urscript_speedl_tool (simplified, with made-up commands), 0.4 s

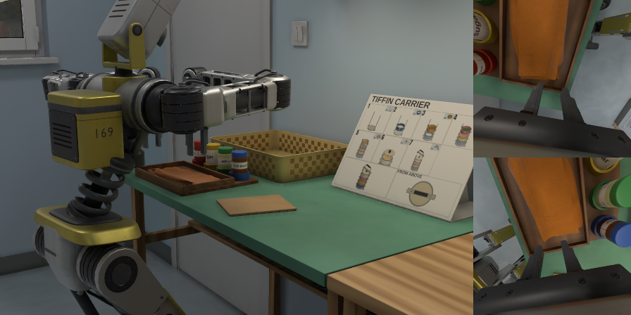R -117 332 1695, -1 100 2, 83 0 56, 34. L -270 338 1851, 1 100 -1, -83 0 -55, 34. Base. Camera 446, 0 20 98, 100 1 0

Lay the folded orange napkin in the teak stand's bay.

halt
